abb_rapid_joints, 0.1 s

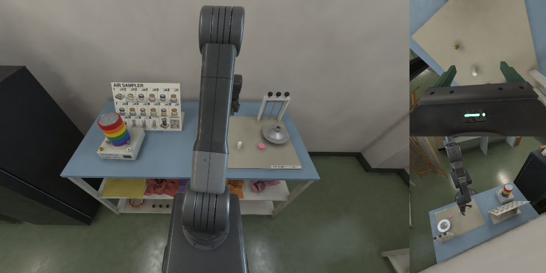R joints 6 48 82 0 49 -70, 579 -119 939, 0 0 -100, 90 -44 0, 105. Torso joints 533. Base. Head 1 49. Camera -90 1 1571, 65 1 -76, 2 -100 0
MoveAbsJ [5.9,48.3,82.4,0.0,49.4,-69.5], vmax, fine, tool0;
g_MoveTo 104.9;
Set_torso [533.0];
Set_base [0.0,0.0,0.0];
Set_head [1.0,49.2];

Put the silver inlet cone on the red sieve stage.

MoveAbsJ [11.5,50.8,79.0,0.2,50.0,-76.0], vmax, fine, tool0;
Set_head [0.9,49.2];
